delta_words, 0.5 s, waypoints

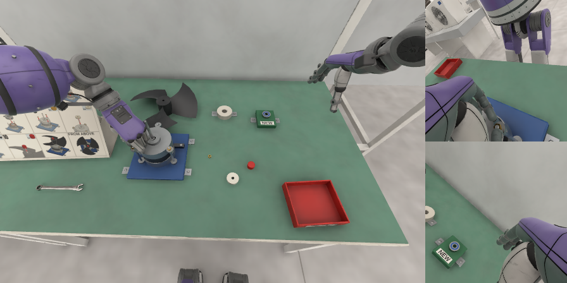R 301 328 391, 0 100 0, -15 0 99, 96, tips 15 -12 123, 21 106 124, 4 106 125, -13 107 122. L -228 445 288, -6 100 -1, -81 -5 59, 5, tips 18 -32 106, 18 -62 108, 6 -43 74, -10 -40 66. Base. Head 4 55. Camera 537, 0 82 57, 100 0 0

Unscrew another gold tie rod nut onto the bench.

R right 0 tipaway 0t500500500i500500500m500500500r500500500 L left 1 near 4 cw 60 tipleft 1 open 1t500500500i500500500m500500500r500500499 B500500500
